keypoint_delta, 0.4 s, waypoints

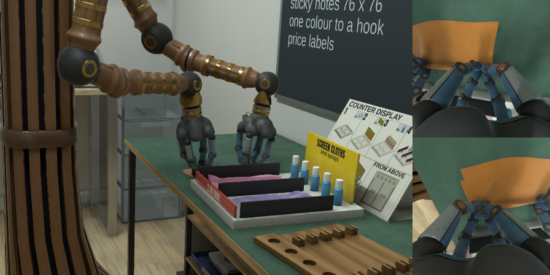R 1 521 1795, 16 99 6, 89 -12 -44, 7, tips 0 -12 180, 9 -1 183, -1 15 181, -12 3 181. L 166 521 1854, -16 99 -6, 43 12 90, 3, tips 0 11 179, 12 2 180, 0 -12 181, -12 -3 180. Base. Camera 548, 1 23 97, 100 -4 0

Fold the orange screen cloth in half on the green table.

R499500501485501507515497492t500491498i514500495m502507497r491497498 L500500500509503520491497482t500510501i510497499m500490498r491504499 B500500500
